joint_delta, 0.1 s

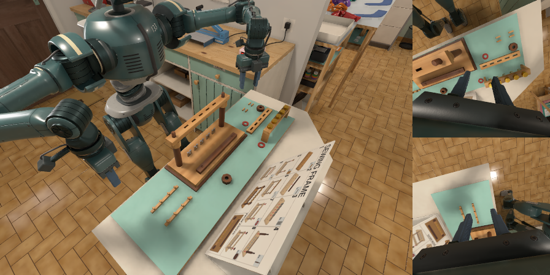R joints 91 80 -80 116 -85 100 -53, 372 -370 242, 0 0 -100, -100 1 0, 42. L joints 98 51 -88 106 97 -97 21, 445 225 250, 0 0 -100, 57 82 0, 49. Torso joints 417. Base. Camera 762 -433 712, -43 52 -74, 78 62 -2

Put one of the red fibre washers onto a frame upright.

R500500500499500500500500 L457525484499459539510500 B500500500
